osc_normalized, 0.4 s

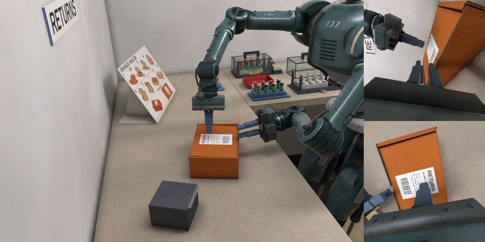R 528 34 119, 6 20 -98, 97 -26 1, 0. L 421 62 111, 99 6 -11, -11 3 -99, 20. Base. Camera 699 1131 681, -6 -90 -43, -99 11 -8

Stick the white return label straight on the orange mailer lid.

[-0.111, 0.026, -0.146, 0.000, 0.000, 0.000, 1.00, -0.040, 0.381, 0.176, -0.003, -0.008, -0.201, 0.45, 0.000, 0.000, 0.000]
